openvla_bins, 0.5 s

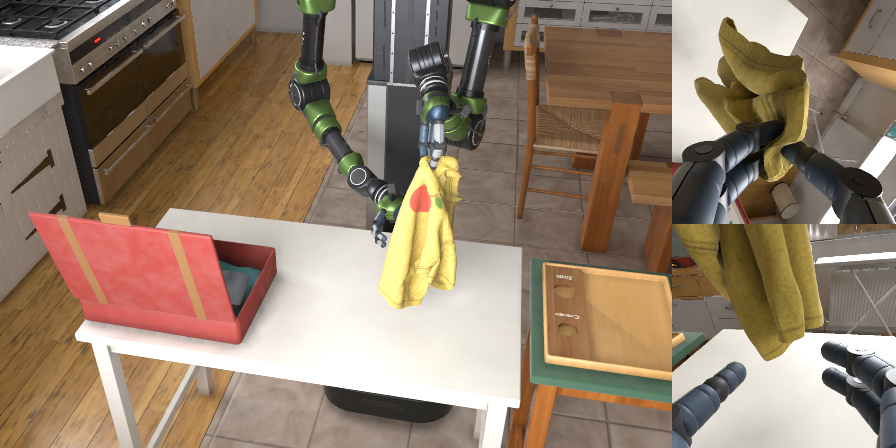R 160 38 1853, 6 72 -69, -100 5 -3, 59, tips 0 -39 145, 12 37 147, -12 37 146. L 212 -135 1571, -3 99 11, 19 12 -97, 0, tips 0 4 146, 12 -9 147, -12 -9 148. Base. Camera 1232, -1 -83 -56

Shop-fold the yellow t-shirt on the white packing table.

116 126 126 127 111 116 122 128 128 128 128 128 128 128 128 128 127 132 120 109 86 139 0 128 128 128 128 128 128 128 128 128 128 128 128
